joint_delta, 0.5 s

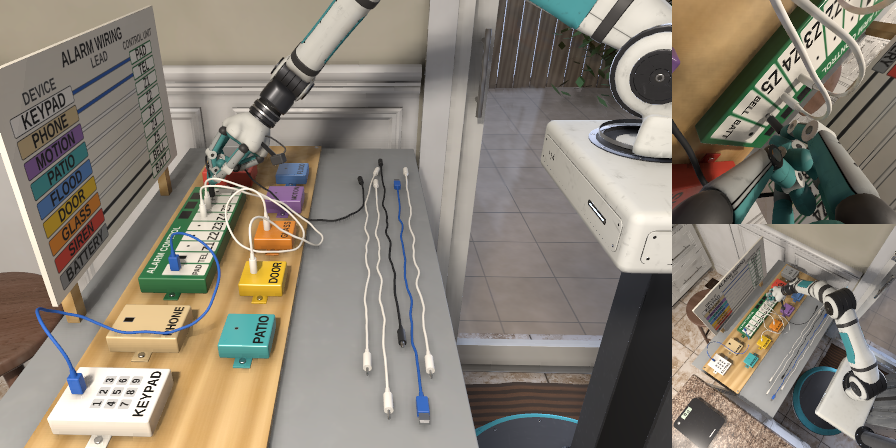R joints 31 55 82 71 38 -84, 753 -242 928, 64 30 -71, 77 -17 62, 16, tips 0 32 88, 7 -2 144, -4 -9 127, -5 3 143, 17 4 104. Torso joints 734. Base. Camera 462 738 1377, 4 -87 -49, -100 -4 -1

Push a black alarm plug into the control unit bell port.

R491500495461482534506t500496512i486506490m492492486r510491491l503502490 B500500500
